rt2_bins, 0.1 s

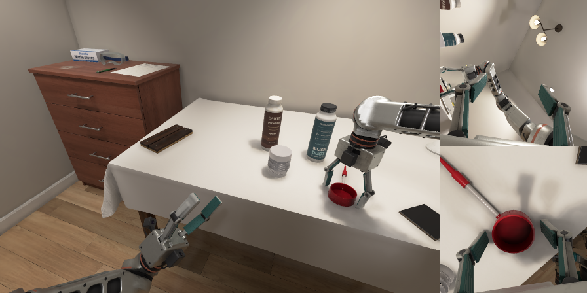R 550 -600 24, 0 0 -100, -99 -10 0, 104. L 595 -161 123, 0 -73 68, -39 63 67, 103. Camera 233 -37 508, 78 -35 -52, -41 -91 0

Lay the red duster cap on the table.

0 128 127 133 128 128 128 71 128 128 128 128 128 128 72
